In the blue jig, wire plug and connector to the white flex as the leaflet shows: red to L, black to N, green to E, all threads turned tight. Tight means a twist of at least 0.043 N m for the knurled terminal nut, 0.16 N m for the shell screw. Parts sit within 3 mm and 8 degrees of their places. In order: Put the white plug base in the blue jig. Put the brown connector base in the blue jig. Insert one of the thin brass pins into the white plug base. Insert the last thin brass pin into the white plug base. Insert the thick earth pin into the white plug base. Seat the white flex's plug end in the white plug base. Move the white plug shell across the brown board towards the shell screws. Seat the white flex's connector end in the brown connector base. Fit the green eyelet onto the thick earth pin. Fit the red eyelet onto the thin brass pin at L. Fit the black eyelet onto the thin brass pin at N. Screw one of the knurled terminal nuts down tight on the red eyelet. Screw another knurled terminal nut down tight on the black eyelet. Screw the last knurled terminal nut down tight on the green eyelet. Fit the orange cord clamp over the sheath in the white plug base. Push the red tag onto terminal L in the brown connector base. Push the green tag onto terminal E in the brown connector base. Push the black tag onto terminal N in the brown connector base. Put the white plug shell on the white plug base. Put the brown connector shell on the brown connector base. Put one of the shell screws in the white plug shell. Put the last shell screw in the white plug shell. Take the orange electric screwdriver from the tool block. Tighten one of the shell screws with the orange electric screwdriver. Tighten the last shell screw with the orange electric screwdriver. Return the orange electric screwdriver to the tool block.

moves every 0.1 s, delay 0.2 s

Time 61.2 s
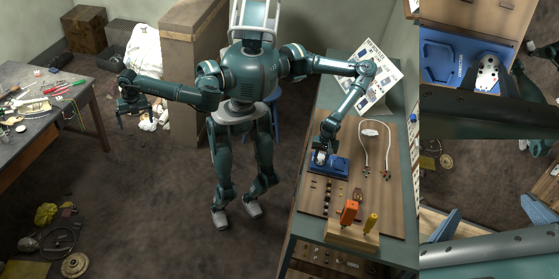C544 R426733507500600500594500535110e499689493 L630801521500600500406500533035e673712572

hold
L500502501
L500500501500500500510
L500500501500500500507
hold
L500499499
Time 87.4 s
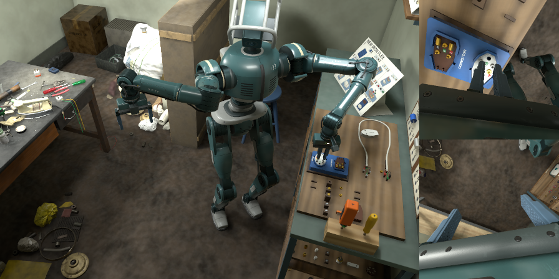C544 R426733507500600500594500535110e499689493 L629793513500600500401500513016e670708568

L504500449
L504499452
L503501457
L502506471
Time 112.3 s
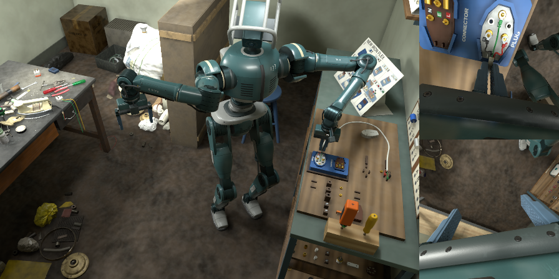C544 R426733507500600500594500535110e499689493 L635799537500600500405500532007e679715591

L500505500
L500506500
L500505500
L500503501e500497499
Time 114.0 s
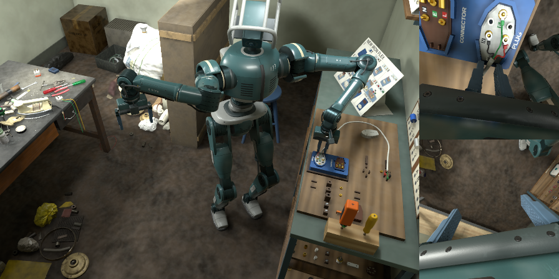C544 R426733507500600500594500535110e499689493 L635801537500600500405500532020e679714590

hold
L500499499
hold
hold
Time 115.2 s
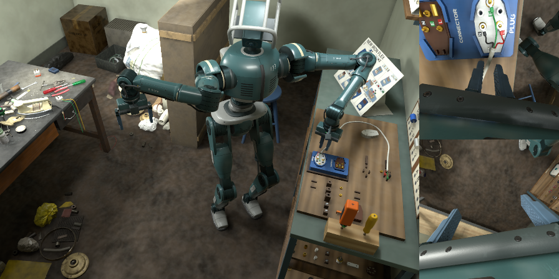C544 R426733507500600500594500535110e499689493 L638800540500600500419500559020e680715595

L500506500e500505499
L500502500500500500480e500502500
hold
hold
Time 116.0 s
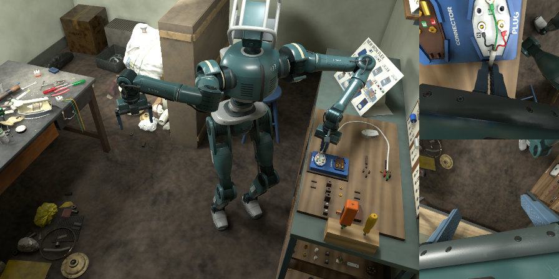C544 R426733507500600500594500535110e499689493 L638803540500600500419500559006e680718594

L500486500
L499483501500499500500
L496484503500496500500
L490489508500485500500
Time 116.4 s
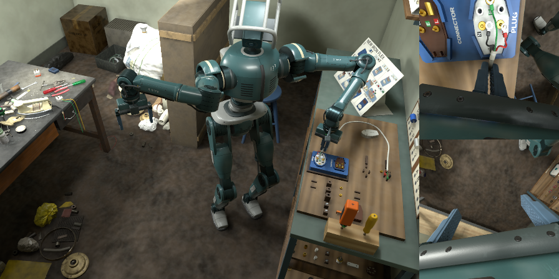C544 R426733507500600500594500535110e499689493 L638800540500600500419500559006e680716596

L483495513500474500500
L480499516500466500500
L483500515500467501500e499500499
L497500507501488501500
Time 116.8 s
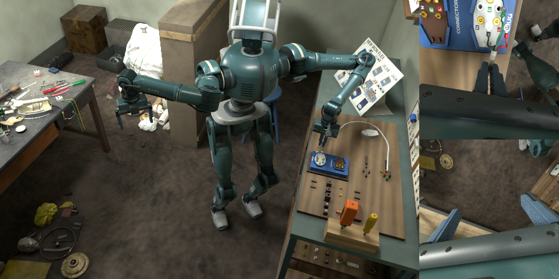C544 R426733507500600500594500535110e499689493 L632796545500600500404500529006e680717597

L511500497501512500500
L515501490500517500500
L512502487500510500500
L509503487
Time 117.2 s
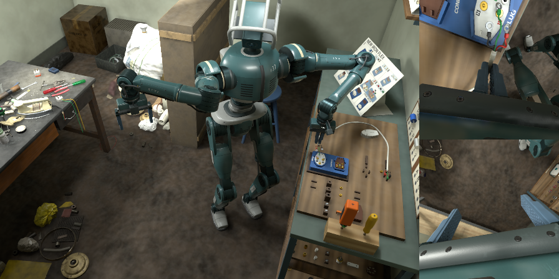C544 R426733507500600500594500535110e499689493 L634796545500600500404500529006e680716598

L506503488
L503501493
hold
hold
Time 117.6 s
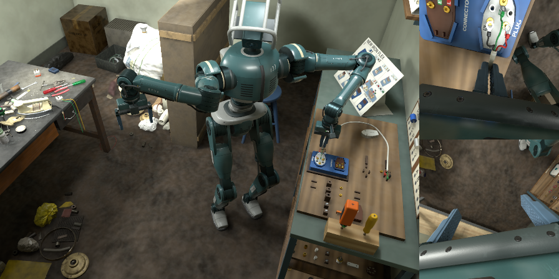C544 R426733507500600500594500535110e499689493 L636797540500600501405500532006e680716596

hold
L499504500
L499508501500501500500
L499510501
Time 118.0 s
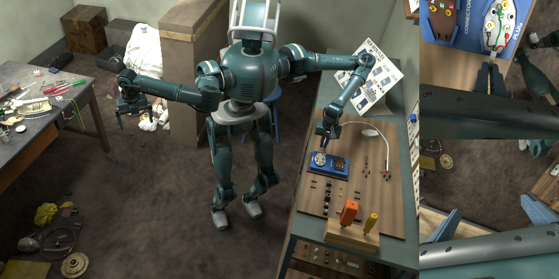C544 R426733507500600500594500535110e499689493 L636797540500600500405500532006e680716595

L500508500
L500507500
L500507501
L500507500
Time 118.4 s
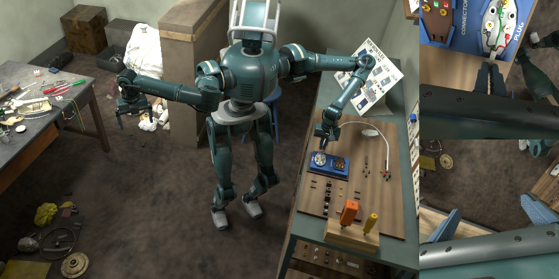C544 R426733507500600500594500535110e499689493 L636801540500600500406500533006e680717594

L500506500
hold
hold
L500500500
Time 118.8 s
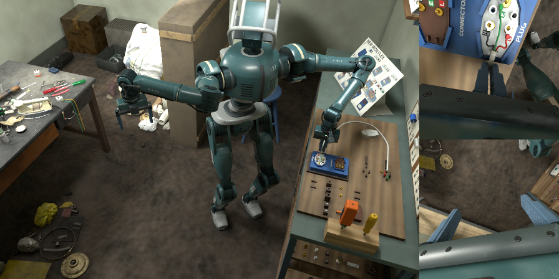C544 R426733507500600500594500535110e499689493 L636803540500600500406500533006e680718594

hold
L500500500500500500520
hold
hold
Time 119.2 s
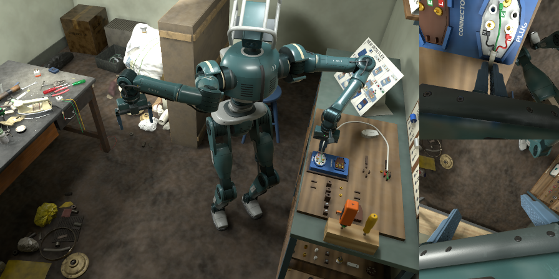C544 R426733507500600500594500535110e499689493 L636803540500600500406500533006e680718594

hold
hold
hold
L500492500
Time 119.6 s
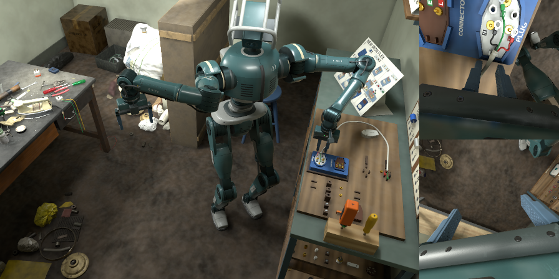C544 R426733507500600500594500535110e499689493 L636803540500600500406500533026e680718594

L500484499
L498486494
L497494489
L498499491
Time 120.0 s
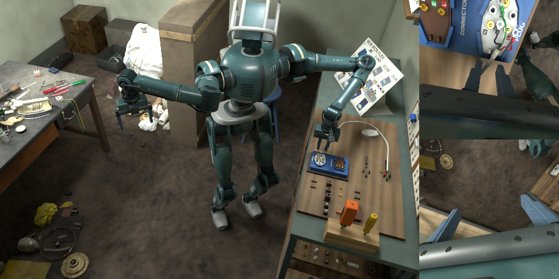C544 R426733507500600500594500535110e499689493 L636799540500600500406500533026e680717594

hold
hold
L500500501500499500494
L500500500
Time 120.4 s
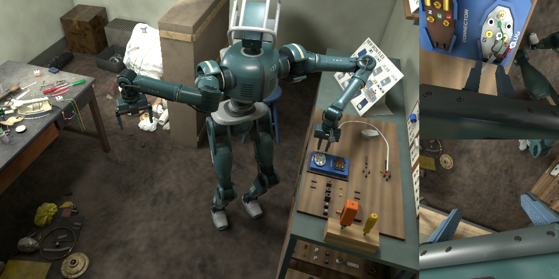C544 R426733507500600500594500535110e499689493 L635799537500600500406500533026e679717592

L500500500500500500500
hold
hold
hold
L503499502500511500500e500495502
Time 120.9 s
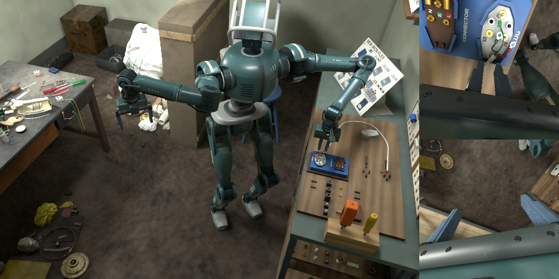C544 R426733507500600500594500535110e499689493 L635799537500600500405500533020e679717592

L506499504500522500500
L506500505500526500500
L506502504500525500497
L504506503500516500497
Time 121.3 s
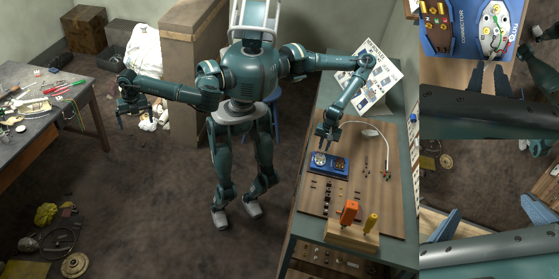C544 R426733507500600500594500535110e499689493 L637798539500600500416500555020e680716594

L502510502
L501511500
L500510500
L500506500
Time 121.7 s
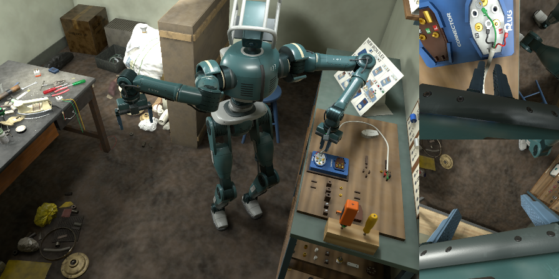C544 R426733507500600500594500535110e499689493 L638802539500600500425499566017e680717595

L500502500500500499483
hold
L500500500500500500500
hold
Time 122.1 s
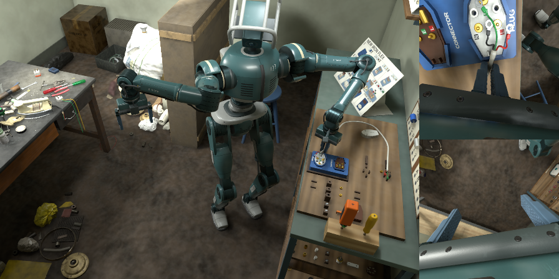C544 R426733507500600500594500535110e499689493 L638803540500600501425500566006e680717594

hold
hold
L500493500
L500486500
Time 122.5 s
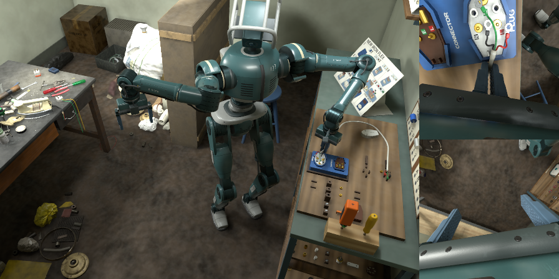C544 R426733507500600500594500535110e499689493 L638803540500600500425500566006e680718594

L498483501500498500500
L496484504500495500500
L490489508500483500500
L483495513500470501500e500499502
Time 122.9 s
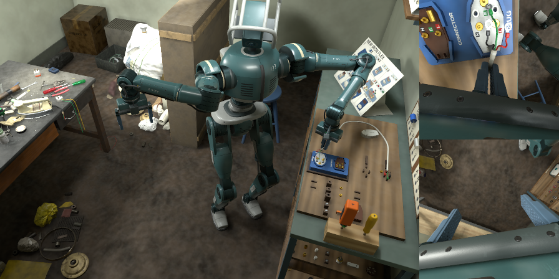C544 R426733507500600500594500535110e499689493 L638797540500600500423500564006e680716596

L479499517500461501500
L482499516500462500500
L496500508500484500500
L511501498500509500500
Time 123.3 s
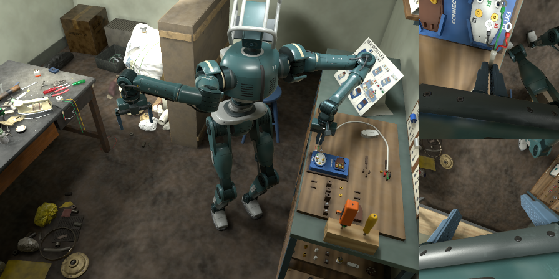C544 R426733507500600500594500535110e499689493 L630796546500600500402500519006e680716597

L515502491500515500500
L513502488500510500500
L509502487
L506502488e499495491
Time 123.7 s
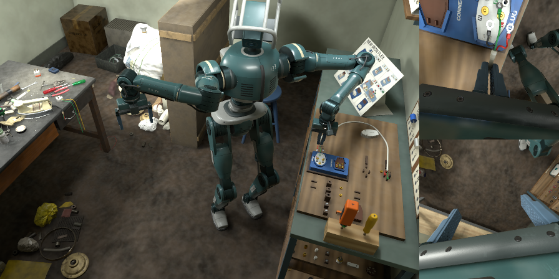C544 R426733507500600500594500535110e499689493 L635796544500600500405500532006e680717598

L503502492e499495492
Le499499496
hold
hold
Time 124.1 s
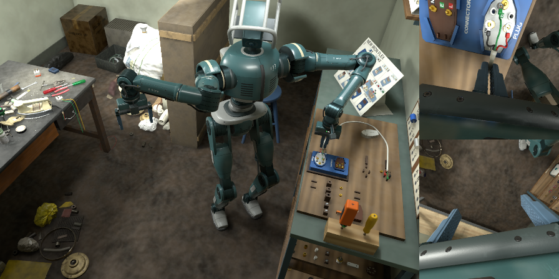C544 R426733507500600500594500535110e499689493 L636797540500600500405500532006e680715596

hold
L499504501
L499508501
L499509501
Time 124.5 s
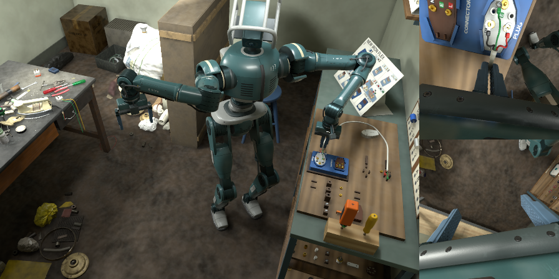C544 R426733507500600500594500535110e499689493 L636798541500600500405500532006e680716596

L500507500
L500507500
L500507500
L500507500
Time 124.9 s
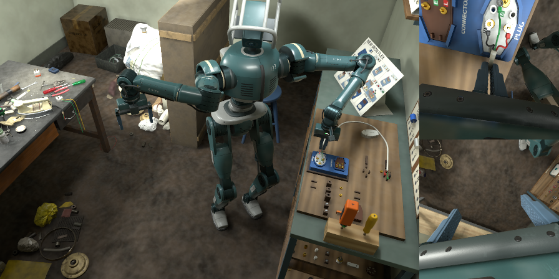C544 R426733507500600500594500535110e499689493 L636801541500600500405500532006e680717595

L500506500
hold
hold
hold
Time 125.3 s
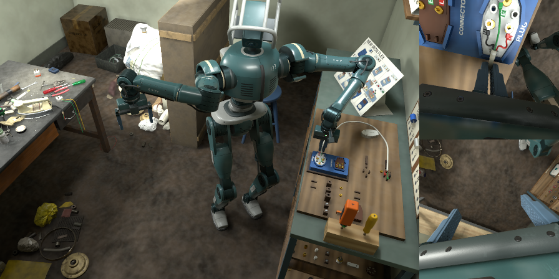C544 R426733507500600500594500535110e499689493 L636803541500600500405500532006e680718594

L500500500500500500520
hold
hold
hold
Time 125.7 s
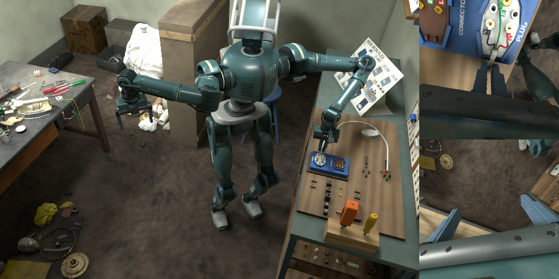C544 R426733507500600500594500535110e499689493 L636803541500600500405500532022e680718594

hold
hold
hold
hold
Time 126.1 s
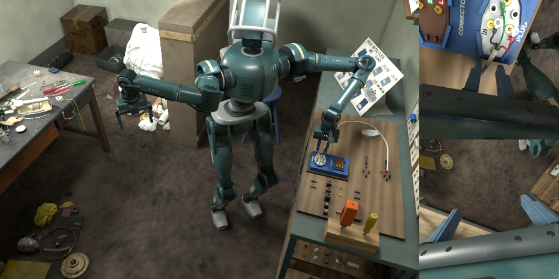C544 R426733507500600500594500535110e499689493 L636803541500600500405500532026e680718594

L500495500
L500489500
L499487497
L498489495
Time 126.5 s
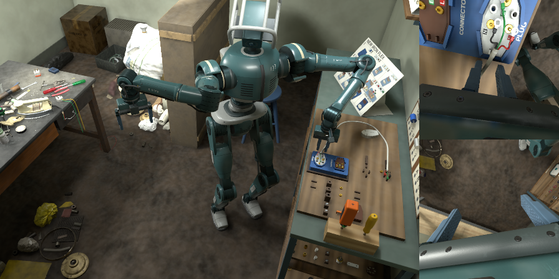C544 R426733507500600500594500535110e499689493 L636801541500600500405500532026e680717595

L498494492
L498499492
L499501495
hold
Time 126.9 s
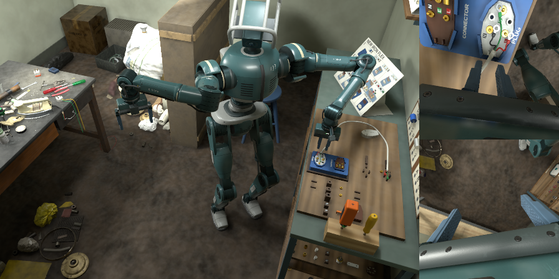C544 R426733507500600500594500535110e499689493 L635798538500600500405500532026e679716592

hold
L500500500500500500494
hold
hold
hold
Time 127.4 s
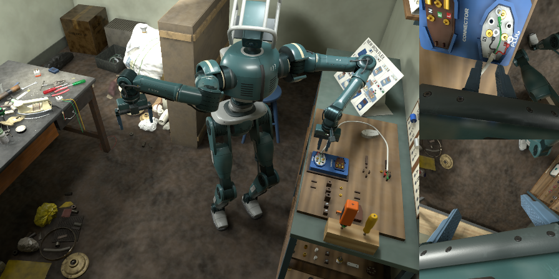C544 R426733507500600500594500535110e499689493 L635799537500600500405500532020e679716592

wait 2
L498501496500509500500
L496501493500517500500
L496501492500517500500
L496501493500513500500
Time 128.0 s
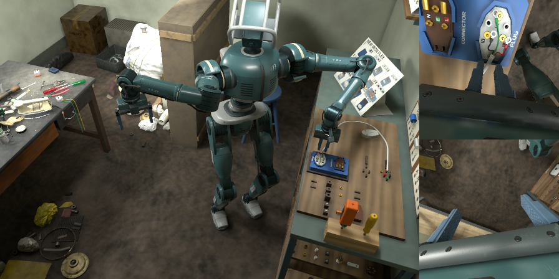C544 R426733507500600500594500535110e499689493 L634799535500600500411500547020e679716590

L498500496500508500500e498496493
L499500499500503500487
L500500500
hold
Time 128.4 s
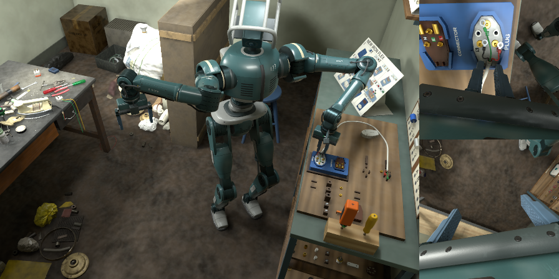C544 R426733507500600500594500535110e499689493 L634799534500600500416500555015e678715587

hold
hold
hold
hold
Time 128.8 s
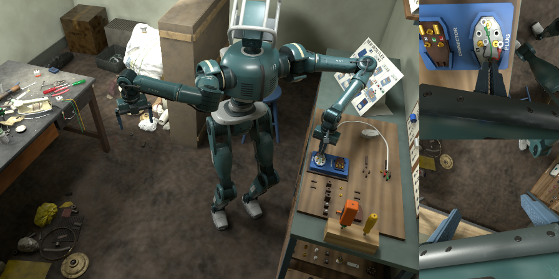C544 R426733507500600500594500535110e499689493 L634799534500600500416500555004e678715587

hold
L500502500
L500504500
L500506500
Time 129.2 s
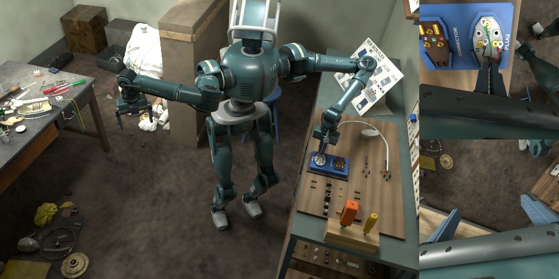C544 R426733507500600500594500535110e499689493 L634799534500600500416500555004e678715587

L500506501
L500505501
L500503500500499500500
L500503500500491500500
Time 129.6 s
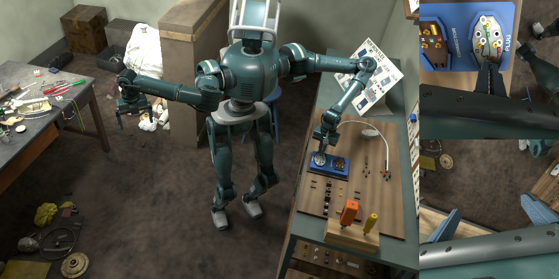C544 R426733507500600500594500535110e499689493 L634801534500600500416500555004e678716587

L500503500500483500500
L501503500500479501500
L501503500500480501500
L501505501500487500500
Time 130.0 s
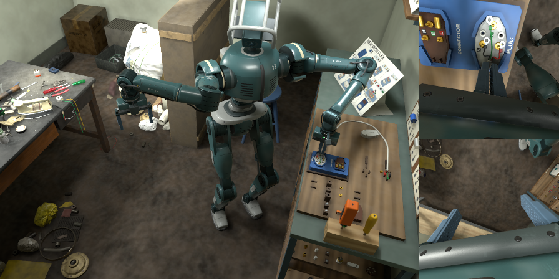C544 R426733507500600500594500535110e499689493 L634801534500600500407500537004e678717587

L501506501
L501508501
L501509501501499500500
hold
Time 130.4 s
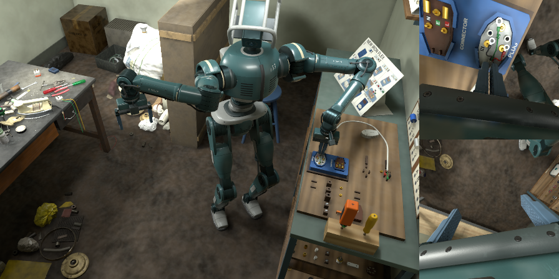C544 R426733507501600500594500535110e499689493 L634801534500600499404500527005e679717587

hold
L501511501
hold
L501512501
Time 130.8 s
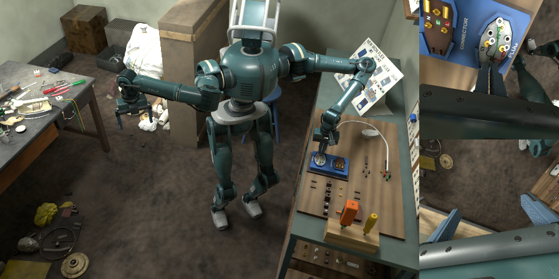C544 R426733507501600500594500535110e499689493 L634801534500600499403501526005e678717587

hold
hold
L501513501
hold
L501514501
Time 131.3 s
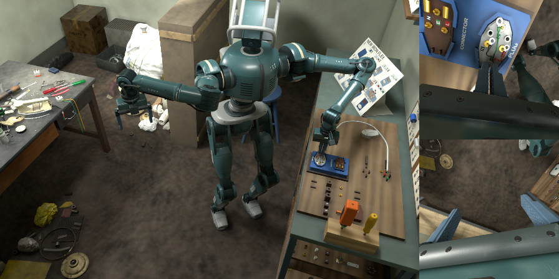C544 R426733507501600500594500535110e499689493 L634801534500600499403501526005e678717587

hold
hold
L501515501
L501516501
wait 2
L501511501
L501507501501500501512
L501501501
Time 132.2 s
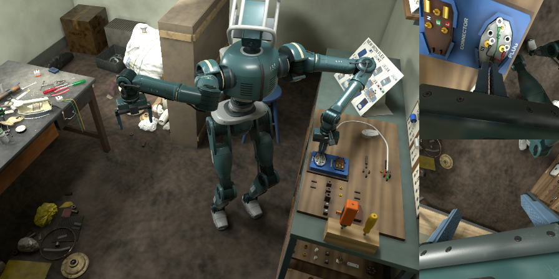C544 R426733507501600500594500535110e499689493 L634801534500600499403501526005e678717587

L501497501501501500500
L504494502501508500500
L504493504500515500500e502493508
L504496506500517500500
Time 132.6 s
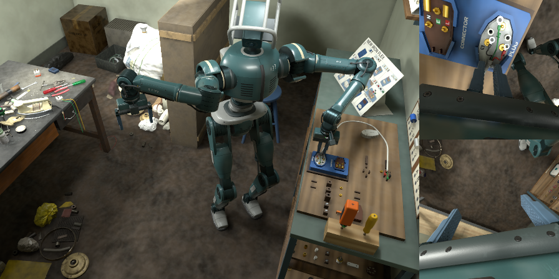C544 R426733507500600500594500535110e499689493 L634799535500600500406500533017e679717588

L504498505500514500500
L502500503500508500500
hold
hold
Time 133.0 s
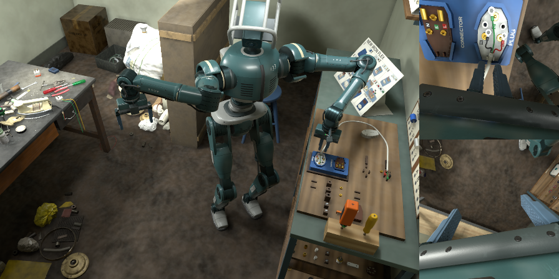C544 R426733507500600500594500535110e499689493 L636798536500600500413500549017e679716591

hold
L500504499
L500508498
L500510498
L500508499
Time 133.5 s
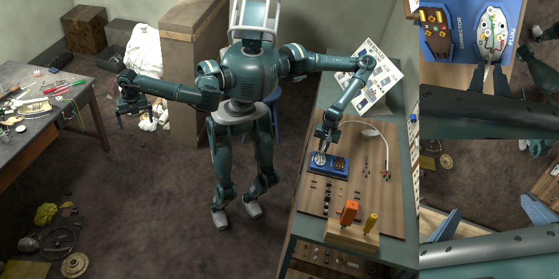C544 R426733507500600500594500535110e499689493 L635800536500600500413500549017e679716590

L500504500
hold
L500501500500500500496
hold
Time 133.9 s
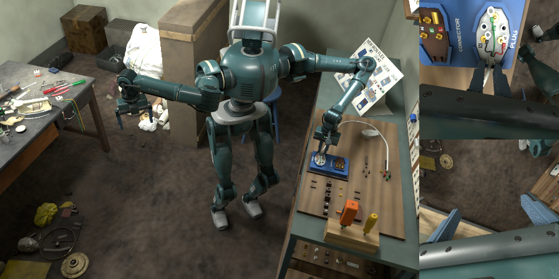C544 R426733507500600500594500535110e499689493 L635802536500600500413500548017e679717589

hold
hold
L500501500500500500493
L500501500500500500493
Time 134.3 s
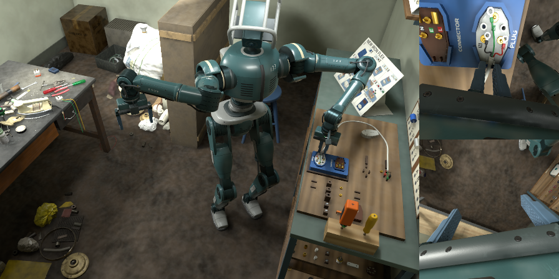C544 R426733507500600500594500535110e499689493 L635802536500600500413500549014e679717589

L500501500500500500493
hold
hold
L500501500500500500510
L500501500500500500504
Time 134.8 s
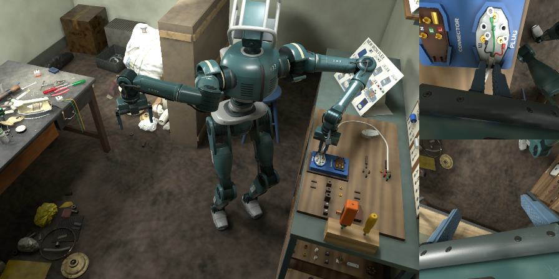C544 R426733507500600500594500535110e499689493 L635802536500600500413499549014e679717589

L501500501
L501500502
L502500503
L502500503
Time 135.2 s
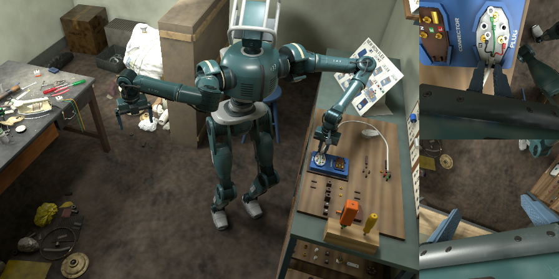C544 R426733507500600500594500535110e499689493 L636802536499600500413499549017e679717590

hold
hold
L500501500500500499483
hold
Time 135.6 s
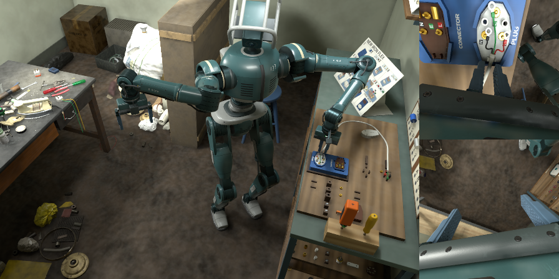C544 R426733507500600500594500535110e499689493 L636802537500600500413499549017e679717591

L500500501500500500500
hold
L500500500
hold
